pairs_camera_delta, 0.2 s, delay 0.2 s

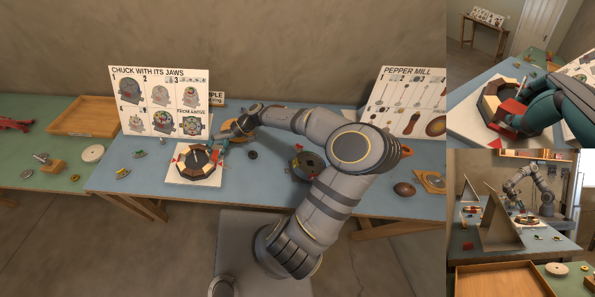R -30 22 604, -27 86 44, -96 -26 -9, 19, tips 14 23 104, 16 55 105, 3 55 105. Base. Camera 1430, 0 -59 -81

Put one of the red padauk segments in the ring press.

position x=-2 y=+4 z=-2 rotation rx=+0.1 ry=-0.7 rz=-0.6 grip=-15 thumb thumb_x=+3 thumb_y=+26 thumb_z=-10 index index_x=+0 index_y=-17 index_z=-6 middle middle_x=+0 middle_y=-10 middle_z=-4 | base forward=+0 left=+0 turn_left=+0.0
